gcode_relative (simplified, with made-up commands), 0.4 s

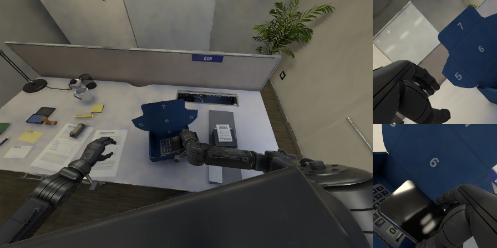R 400 -72 866, 21 1 -98, 98 6 21, 68, tips 12 3 105, 18 83 106, 4 83 105, -10 83 103, -23 80 90. L 395 243 961, 47 -24 -85, -76 39 -53, 33, tips 13 -16 105, 17 -62 105, 4 -62 105, -10 -63 102, -23 -64 91. Base. Camera 121 -16 1458, 54 -13 -83, -23 -97 0

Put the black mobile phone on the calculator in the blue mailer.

T1 G91 G1 X27.6 Y56.1 Z-9.9 A0.0 B0.0 C0.0 S52.8
T1 M100 (thumb) 1.1 0.0 0.0
T1 M100 (middle) -0.5 0.0 -1.3
T2 G91 G1 X0.0 Y0.0 Z0.0 A0.0 B0.0 C0.0 S33.0
